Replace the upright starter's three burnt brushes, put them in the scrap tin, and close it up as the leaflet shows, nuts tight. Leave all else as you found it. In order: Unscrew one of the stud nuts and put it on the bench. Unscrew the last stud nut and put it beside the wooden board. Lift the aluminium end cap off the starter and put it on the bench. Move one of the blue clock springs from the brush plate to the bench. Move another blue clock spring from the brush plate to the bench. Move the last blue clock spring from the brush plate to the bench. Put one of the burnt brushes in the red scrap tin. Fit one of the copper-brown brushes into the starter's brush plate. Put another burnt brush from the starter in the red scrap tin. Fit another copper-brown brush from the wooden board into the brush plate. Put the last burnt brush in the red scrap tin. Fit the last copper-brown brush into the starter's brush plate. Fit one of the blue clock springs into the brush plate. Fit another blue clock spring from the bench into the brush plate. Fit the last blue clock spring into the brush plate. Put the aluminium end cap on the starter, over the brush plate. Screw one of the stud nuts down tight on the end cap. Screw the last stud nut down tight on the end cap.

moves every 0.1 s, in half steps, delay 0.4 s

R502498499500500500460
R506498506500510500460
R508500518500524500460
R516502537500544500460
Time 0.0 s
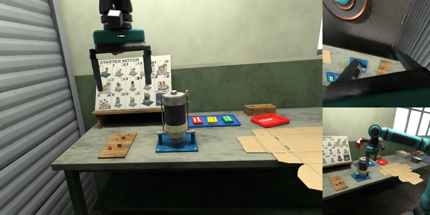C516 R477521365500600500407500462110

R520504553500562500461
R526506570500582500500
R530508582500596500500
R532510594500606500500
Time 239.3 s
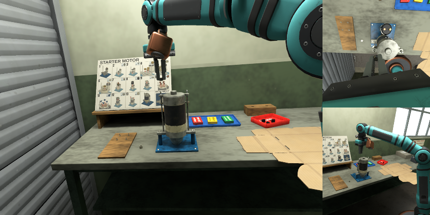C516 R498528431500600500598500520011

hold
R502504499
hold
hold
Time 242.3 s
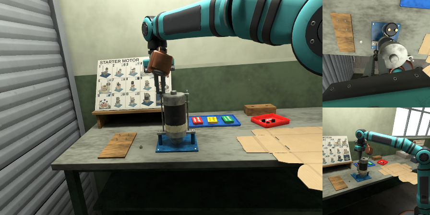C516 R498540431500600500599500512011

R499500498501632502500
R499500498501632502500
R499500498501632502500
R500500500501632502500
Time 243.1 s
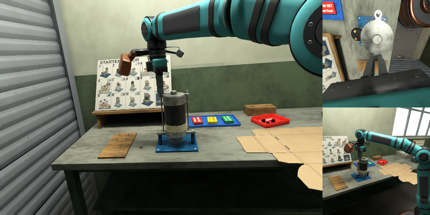C516 R497540431500600500498500400011

R500500500502632499500
R500500500502630499500
R500500500502630499500
R502500499502632499500
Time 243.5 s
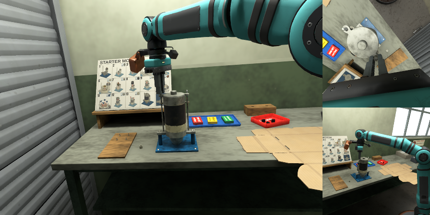C516 R497540431500600499434499425011

R502500499500632500500
R502500499500632500500
R502500499500632500500
R501500497500632500500
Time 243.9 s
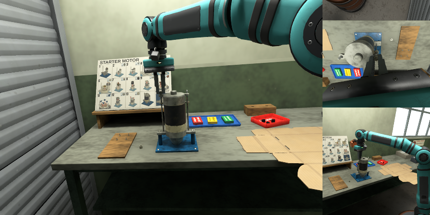C516 R497541431500600500400500496011

R501500497500632500500
R501500497499630498500
R501500497500630500500
R501500497500632500500
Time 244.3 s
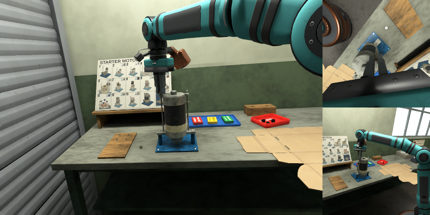C516 R498541431499600500428500570011

R501498497500632500500
R501498497498632501500
R501498497498610501500
R501498497498568501500
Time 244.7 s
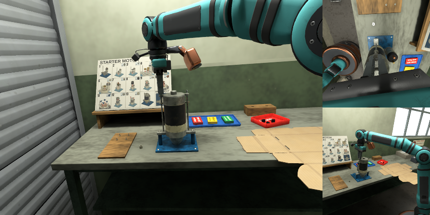C516 R498541431500600501511499599011

hold
R501498497500506500500
hold
hold
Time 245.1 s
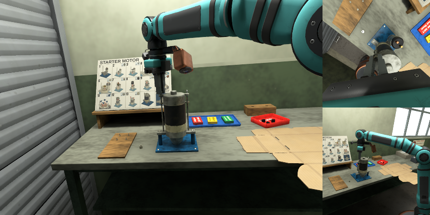C516 R498541431500600500569500573011

hold
R499498498500454500513
R499498498500408500500
R500498500500374500500
R502498499500370500500
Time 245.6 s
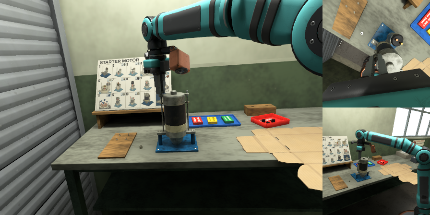C516 R498541431500600500573500568011

R502498499500368500500
R501498497500368500500
R502498499500368500500
R502498499500368500500
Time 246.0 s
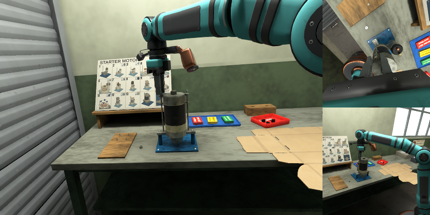C516 R497541431500600500518500598024

R502498499503368501500
R501498497501368502500
R501498497501370502500
R501498497500370500500
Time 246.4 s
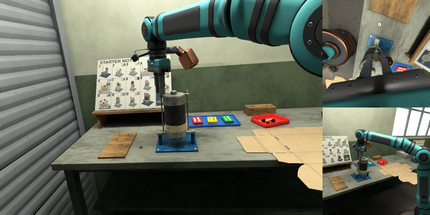C516 R497541431500600499449501586024

R502498499502370499500
R502496499501368502500
R502496499501368502500
R502498499501368502500
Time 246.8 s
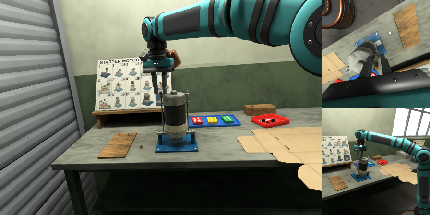C516 R497541431500600499403500522024

R501498497500368500500
R501498497500368500500
R502496499500368500500
R502498499500370500500
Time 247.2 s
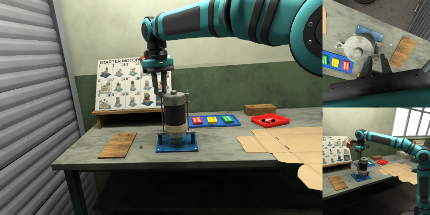C516 R497541431500600500423500436024

R503496498500370500500
R501498497498370501500
R502496499498368501500
R502498499498368501500
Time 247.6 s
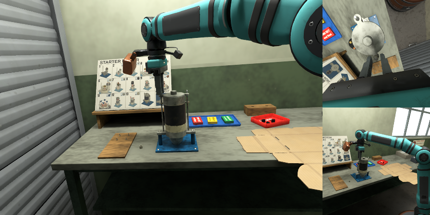C516 R497541431500600500484500401024

R502498499500368500500
R501498497500370500476
R501498497500424500500
R502498499500512500500
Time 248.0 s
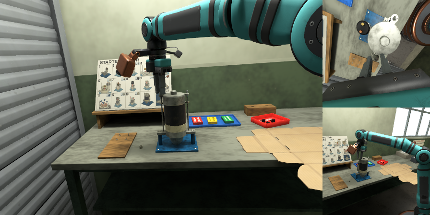C516 R497541431500600500560500420024

R500498500500590500500
R500498500500626500500
R500498500500634500500
R502498499500636500500
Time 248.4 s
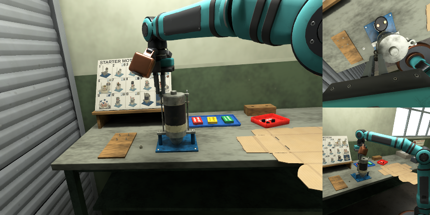C516 R497541431500600500596500473011

R502498499500634500500
R502498499500634500500
R502498499500632500500
R501498497502632499500
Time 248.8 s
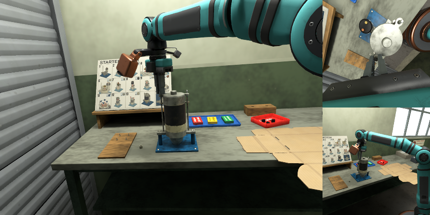C516 R497541431500600500554500416011

R501498497502632499500
R501498497502632499500
R501498497500632500500
R501498497500630500500
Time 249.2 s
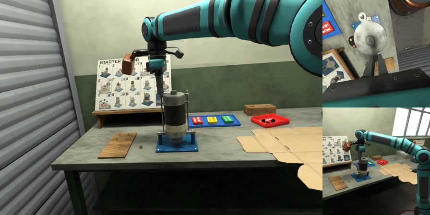C516 R497541431500600499465499406011

R501498497500630500500
R501498497500630500500
R501498497500632500500
R501498497500632500500
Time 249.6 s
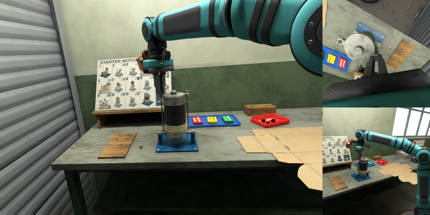C516 R497541431500600500412500452011

R501498497500632500500
R499498498500632500500
R499498498500632500500
R499498498500632500500
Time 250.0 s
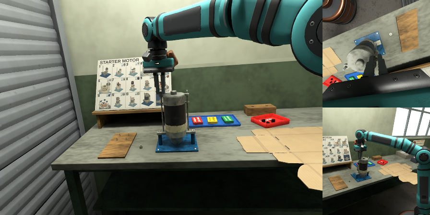C516 R498541431500600500405500531011

R499498498500632500500
R499498498500630500500
R499498498500630500500
R499498498498630501500
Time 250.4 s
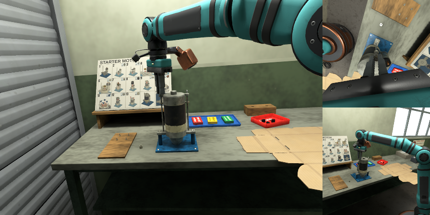C516 R498541431500600500467500594011

R499498498498618501500
R499498498500578500500
R499498498500536500500
hold
